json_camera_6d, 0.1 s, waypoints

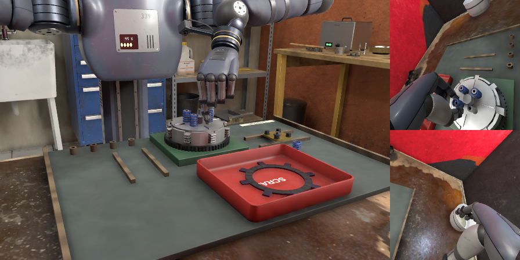R -341 -190 470, -2 95 31, 1 31 -95, 96, tips 15 -12 123, 21 106 124, 4 106 125, -13 107 122, -28 104 102. L 29 -34 684, -2 96 29, 31 -27 91, 6, tips 15 -31 124, 16 -59 126, 7 -45 63, -10 -43 56, -22 -42 51. Camera 268, 2 -95 -31
{"right": {"position": [-0.341, -0.190, 0.470], "rotation": [1.000, 0.011, 0.016, 0.011, 0.310, -0.951], "gripper": 0.096, "thumb": [0.015, -0.012, 0.123], "index": [0.021, 0.106, 0.124], "middle": [0.004, 0.106, 0.125], "ring": [-0.013, 0.107, 0.122], "little": [-0.028, 0.104, 0.102]}, "left": {"position": [0.029, -0.034, 0.684], "rotation": [-0.951, -0.109, 0.291, 0.310, -0.268, 0.912], "gripper": 0.006, "thumb": [0.015, -0.031, 0.124], "index": [0.016, -0.059, 0.126], "middle": [0.007, -0.045, 0.063], "ring": [-0.010, -0.043, 0.056], "little": [-0.022, -0.042, 0.051]}}

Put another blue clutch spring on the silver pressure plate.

{"right": {"position": [-0.341, -0.191, 0.470], "rotation": [1.000, 0.015, 0.019, 0.013, 0.312, -0.950], "gripper": 0.096, "thumb": [0.015, -0.012, 0.123], "index": [0.021, 0.106, 0.124], "middle": [0.004, 0.106, 0.125], "ring": [-0.013, 0.107, 0.122], "little": [-0.028, 0.104, 0.102]}, "left": {"position": [0.029, -0.030, 0.686], "rotation": [-0.949, -0.110, 0.294, 0.313, -0.274, 0.909], "gripper": 0.000, "thumb": [0.016, -0.041, 0.122], "index": [0.018, -0.049, 0.123], "middle": [0.007, -0.045, 0.063], "ring": [-0.010, -0.044, 0.056], "little": [-0.022, -0.042, 0.051]}}
